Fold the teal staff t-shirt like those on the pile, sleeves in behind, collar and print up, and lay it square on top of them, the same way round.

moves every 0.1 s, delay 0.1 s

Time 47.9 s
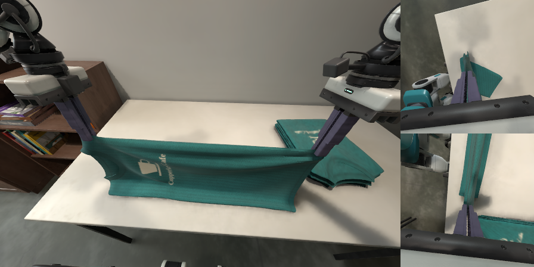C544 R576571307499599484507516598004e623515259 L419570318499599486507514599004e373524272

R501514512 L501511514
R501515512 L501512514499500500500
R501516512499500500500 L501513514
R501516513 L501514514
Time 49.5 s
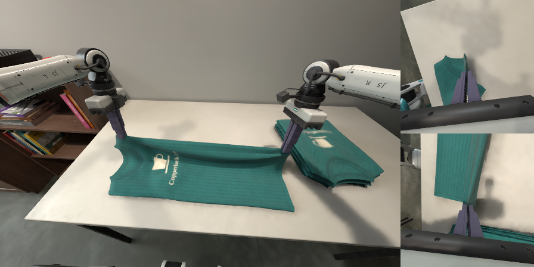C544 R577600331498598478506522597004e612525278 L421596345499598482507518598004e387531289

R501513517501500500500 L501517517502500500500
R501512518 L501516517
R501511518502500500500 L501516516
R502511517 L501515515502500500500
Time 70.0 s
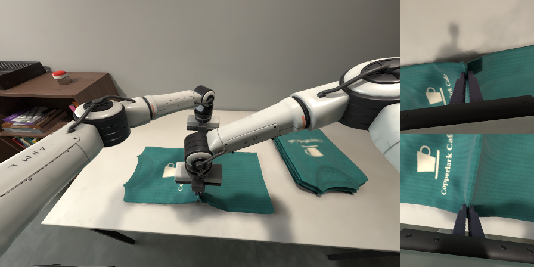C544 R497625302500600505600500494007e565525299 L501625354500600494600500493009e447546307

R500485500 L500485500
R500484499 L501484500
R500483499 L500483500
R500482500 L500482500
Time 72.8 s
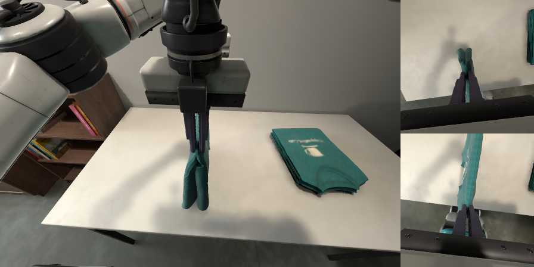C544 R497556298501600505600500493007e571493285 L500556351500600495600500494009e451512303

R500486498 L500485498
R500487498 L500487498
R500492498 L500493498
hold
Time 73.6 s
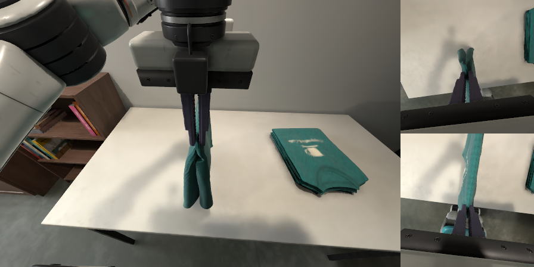C544 R497550297501600505600500493007e570490283 L500550350500600495600500494009e453508301

hold
hold
hold
hold
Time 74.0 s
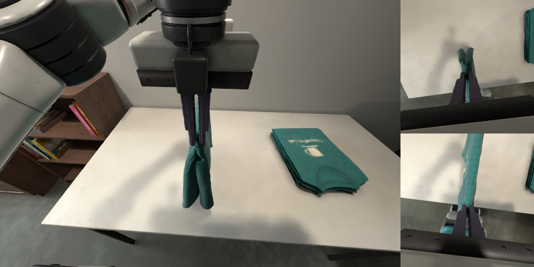C544 R497550297501600505600500493007e570490283 L500550350500600495600500494009e453508301

hold
hold
hold
hold
hold
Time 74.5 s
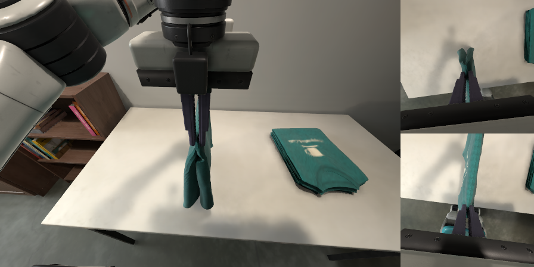C544 R497550297501600505600500493007e570490283 L500550350500600495600500494009e453508301

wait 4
R503500499501497500500 L498499499501497500500
R506500498501494500500 L495499499501494500500
R507500498500493499500 L493499498500493499500
R508500498500493499500 L493500497499493499500e485497500
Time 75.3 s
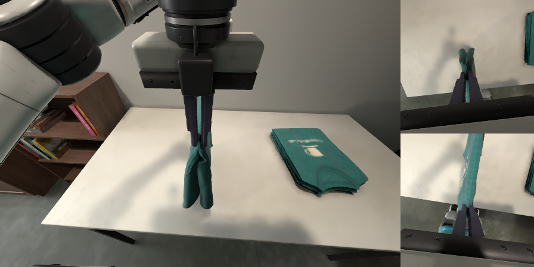C544 R498550297500600506600500497007e572490283 L499550350500600496600500498009e450508302

R509500497500492499500 L493500496500492499500e484495500
R510500497501491499500 L493499495500491499500e482495499
R509499497501490499500 L492499494500490499500
R510499497500490499500 L491499494499490499500
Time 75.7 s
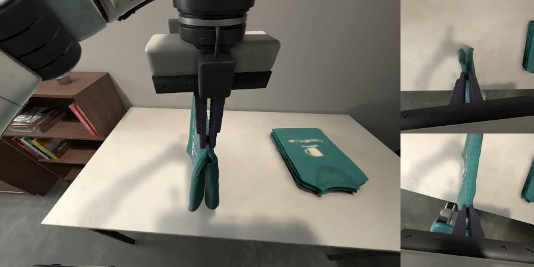C544 R502550296501600507600498510007e575491283 L496550348502600496599498510009e443506302

R511500496500490499500 L491500493499490498500
R511500496500489499500 L492500492500489498500
R510499497500488499500 L492499491500489499500
R511500497501488498500 L491499490499488499500
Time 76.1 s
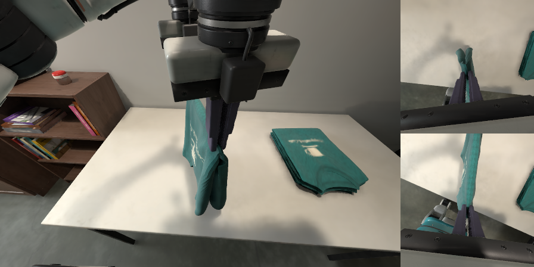C544 R507550294501600508597497526007e580493283 L492550345505600496596496526009e434506302

R512500497501488498500 L491500490499488499500
R511500497500487499500 L491499489500488499500
R511499497500487499500 L491499488500487498500
R512499496501487499500 L491499486500487498500
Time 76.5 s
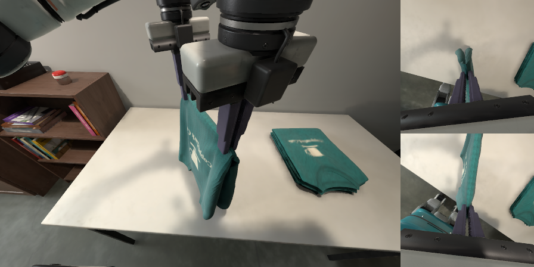C544 R511550293501600509590495544007e585495282 L489550340507600497590495543008e426506301

R512499496501487499500 L491499484501487499500
R512500496501487498500 L491499482501487499500
R512500497501487498500 L491499481500486499500
R511499497501487499500 L491500480500486499500
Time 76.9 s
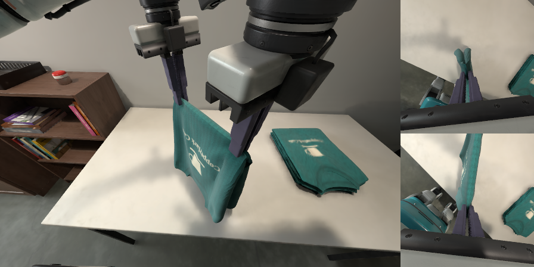C544 R517550292501599511579492561007e589497282 L484549334510600500579492561008e416505298

R510499497500487499500 L492500480500487499500
R510499498500486499500 L493499479501487499500
R509499498501486499500 L493499479501486499500
R508499498501487498500 L494500480500487499500e486493489
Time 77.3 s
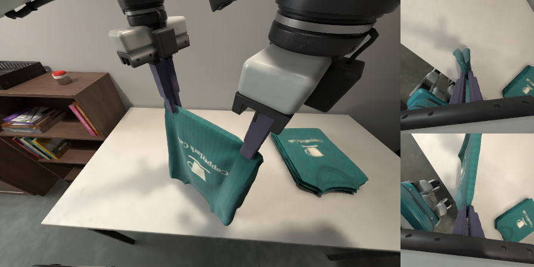C544 R521549290500599512564491576007e594500281 L481549325511599504565490575008e407504294

R506500499501488498500e507500496 L495499481500487499500
R506500500501488499500e509498493 L496499481500488499500
R506499500501488500500e510497491 L497500481501488500500
R505499500501488500500e509499493 L497500482501488500500
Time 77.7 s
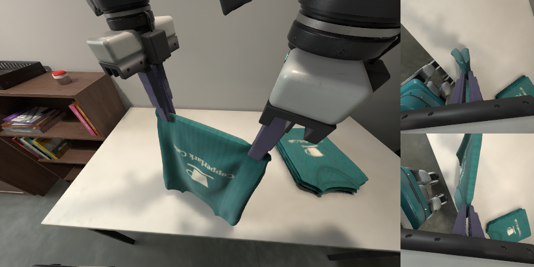C544 R525549290499599514548488587007e598501279 L479549316512599507548488587008e402501289

R505500501501489500500e507502496 L497499482500489499500
R504500501501489499500 L497500483500490499500
R504500501501490499500 L497500483501490500500
R504500501501491500500 L497500484501490500500
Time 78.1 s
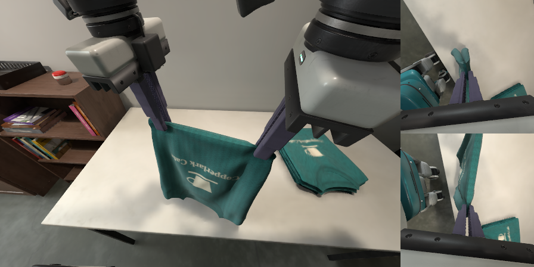C544 R527549290497599515532487594007e601502277 L478549308511599511533486593008e398499286

R503499501501491500500 L498499485501490500500
R503499502501491499500 L498499485500491500500
R502500502501491499500 L498500486500492499500
R501500501501492500500 L499500487500492499500
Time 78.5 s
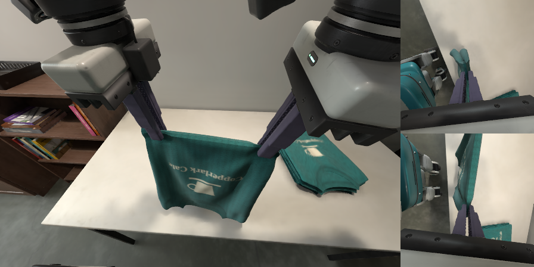C544 R528549291496599516519485597007e603504277 L477549301509599514518485597008e397497283

R501500501501493500500 L499499488500493500500
R502500502500494500500 L499500489500494500500
hold
R500499500500499500500 L500500499500499500500
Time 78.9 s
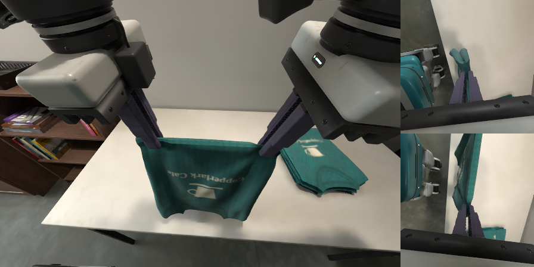C544 R529549292494598516508484598007e604506277 L476549296508598515508484598008e396495281

L500499500
R500500500
hold
hold
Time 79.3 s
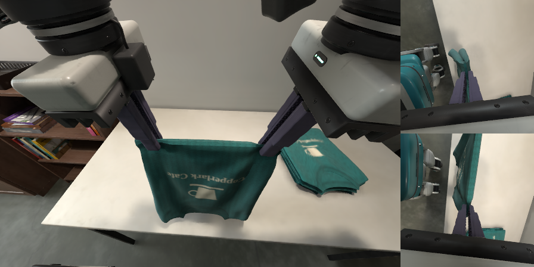C544 R529549292494598516507484599007e604506277 L476549295508598515507484598008e397495281

hold
hold
hold
hold
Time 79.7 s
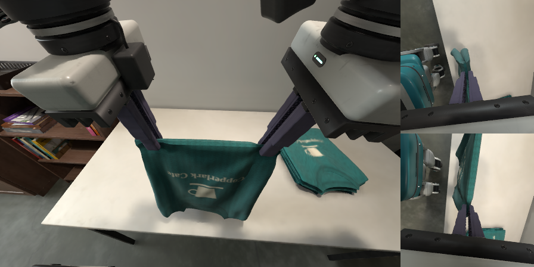C544 R529549292494598516507484599007e604506277 L476549295508598515507484598008e397495281

hold
hold
hold
hold
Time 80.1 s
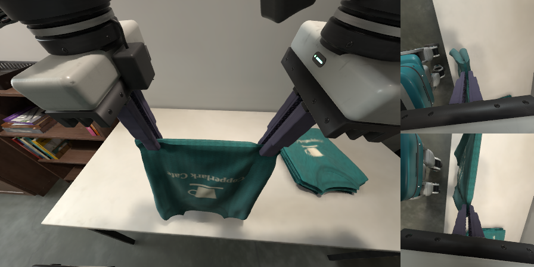C544 R529549292494598516507484599007e604506277 L476549295508598515507484598008e397495281

hold
hold
hold
hold
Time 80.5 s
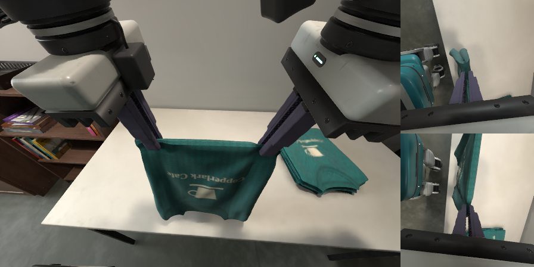C544 R529549292494598516507484599007e604506277 L476549295508598515507484598008e397495281

hold
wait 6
B499500499
B499500495
B500500489
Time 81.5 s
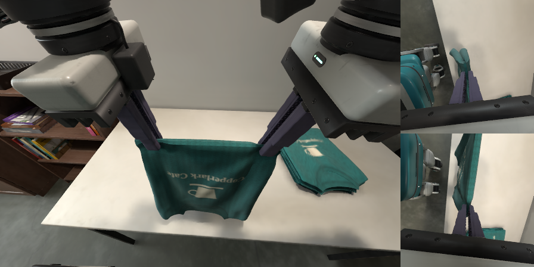C544 R529549292494598516507484599007e604506277 L476549295508598515507484598008e396495281

B500500482
B500500476
B500500469
B500500463
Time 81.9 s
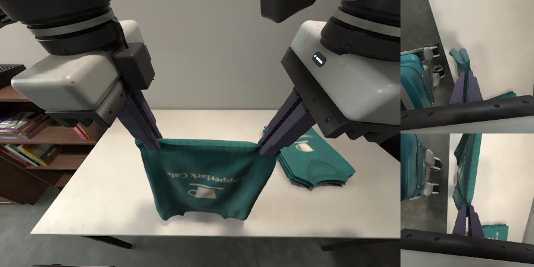C544 R529549292494598516507484599007e604506278 L476549295508598515507484598008e396495280

B500500457
R501500500 L501500500 B500500452
B500500446
B500500441
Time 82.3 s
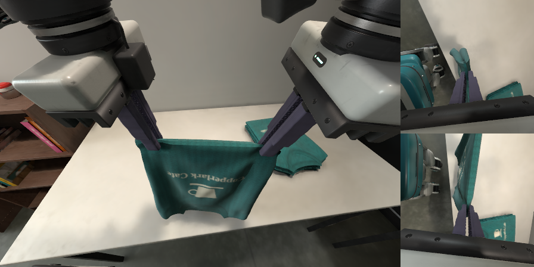C544 R529549292494598516507484599007e603506279 L476549295508598515507484599008e395495279

B500500437
B500500433
B500500429
R501499499 B500500426
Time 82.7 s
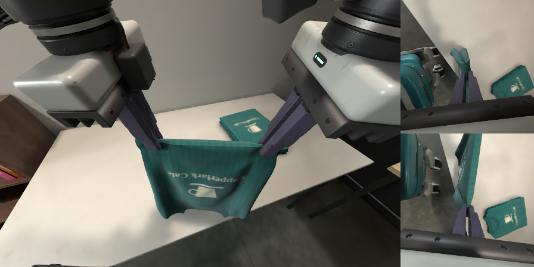C544 R529549292494598516507484599007e603506279 L476549295508598515507484599008e395495278

B500500423
B500500421
R500500500 B500500419
L500500500501501500500 B500500418
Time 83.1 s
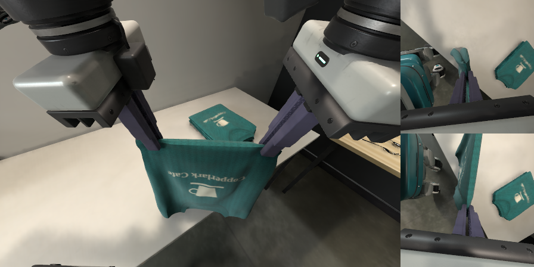C544 R529549292494598516507484599007e603506280 L476549295508599515507484599008e395495278

B500500417
B500500416
B500500417
B500500418
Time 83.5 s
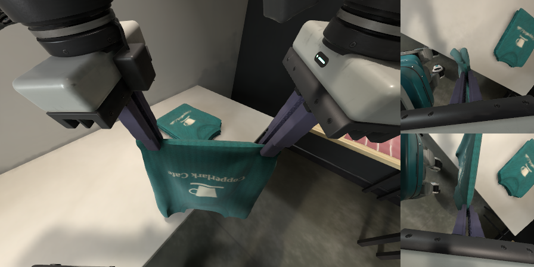C544 R529549292494598516507484599007e603506280 L476549295508598516507483598008e395495278

B500500419
B500500421
B500500424
B500500427
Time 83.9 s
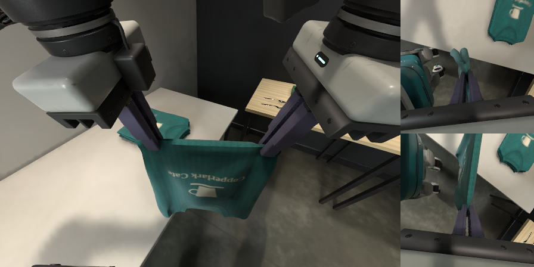C544 R529549292494598516507484599007e603506279 L476549295508598516507484598008e395495278

B500500430
B500500433
B500500438
B500500443
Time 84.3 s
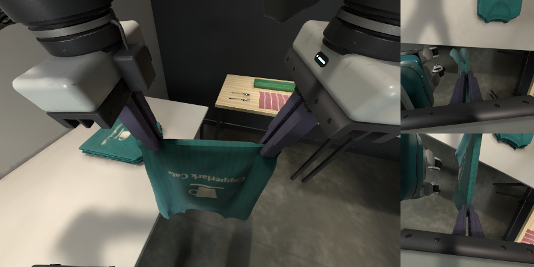C544 R529549292494598516507484599007e603506279 L476549295508598516507484598008e395495279

B500500448
B500500453
R499500500 B500500458
B500500464
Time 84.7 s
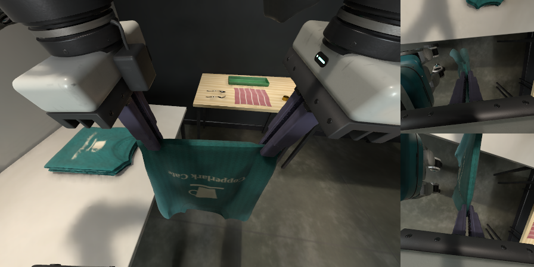C544 R529549292494598516507484599007e604506278 L476549295508598516507483598008e396495279

B500500471
B500500477
B500500483
L499499500500499500500 B500500490
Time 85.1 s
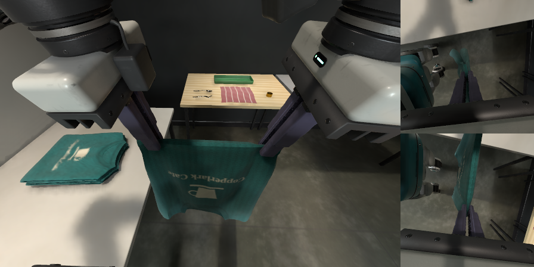C544 R529549292494598516507484599007e604506277 L476549295508598516507483598008e396495280

B501500497
L499500500 B505500500
B514500500
B524500500
